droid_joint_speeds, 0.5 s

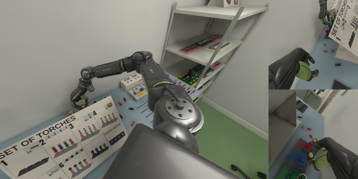R joints 85 53 -99 86 -68 47 142, 528 -222 125, -4 0 -100, 49 87 -1, 22, tips 16 28 124, 24 67 125, 6 63 125, -10 41 60, -22 41 54. L joints 97 49 -97 84 113 -56 -31, 557 194 232, 0 0 -100, -50 87 0, 13, tips 15 -27 124, 15 -66 125, 7 -44 74, -10 -40 66, -21 -39 60. Torso joints 470. Base. Head -59 44. Camera 67 -71 623, 37 -62 -70, -86 -51 0

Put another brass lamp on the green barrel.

[0.07, 0.14, 0.06, 0.09, 0.08, 0.18, -0.14, 0.64, -0.003, -0.015, 0.000, 0.000, 0.011, 0.001, 0.000, 0.018, -0.001, 0.000, 0.000, 0.007, 0.002, -0.002, 0.006, 0.00, 0.00, 0.00, 0.01, 0.00, 0.00, 0.00, 0.87, 0.000, 0.000, 0.000, 0.000, 0.000, 0.000, 0.000, 0.000, 0.000, 0.000, 0.000, 0.000, 0.000, 0.000, 0.000, 0.000, 0.000, 0.000, 0.000, 0.00, 0.00]
